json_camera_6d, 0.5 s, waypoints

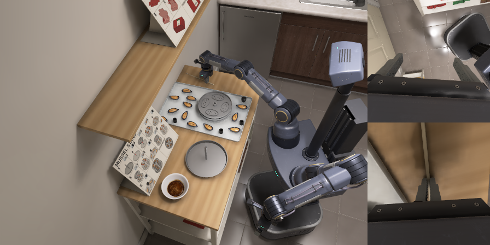R 164 -296 2035, 9 58 81, 56 -70 44, 5. L 354 443 1274, 2 54 84, 57 -70 43, 110. Base. Camera 1503, -10 -58 -81
{"right": {"position": [0.164, -0.296, 2.035], "rotation": [-0.821, -0.416, 0.390, 0.563, -0.701, 0.437], "gripper": 0.005}, "left": {"position": [0.354, 0.443, 1.274], "rotation": [-0.821, -0.470, 0.326, 0.571, -0.697, 0.434], "gripper": 0.110}, "base": [0.000, 0.000, 0.000]}

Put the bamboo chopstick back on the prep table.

{"right": {"position": [0.165, -0.296, 2.035], "rotation": [-0.821, -0.416, 0.391, 0.564, -0.701, 0.436], "gripper": 0.024}, "left": {"position": [0.354, 0.443, 1.274], "rotation": [-0.821, -0.470, 0.326, 0.571, -0.697, 0.434], "gripper": 0.110}, "base": [0.000, 0.000, 0.000]}
